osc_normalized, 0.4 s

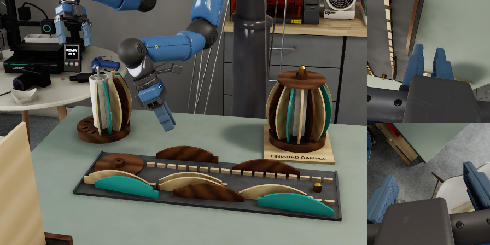R 549 23 1072, 3 53 -85, 85 43 31, 94. L 380 526 958, -35 25 -90, -44 -89 -8, 17. Base. Camera 755 1780 1593, -28 -85 -43, -94 33 -2

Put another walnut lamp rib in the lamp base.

[0.000, 0.000, 0.000, 0.000, 0.000, 0.000, -1.00, -0.014, 0.230, -0.109, -0.020, 0.229, -0.094, 0.64, 0.000, 0.000, 0.000]
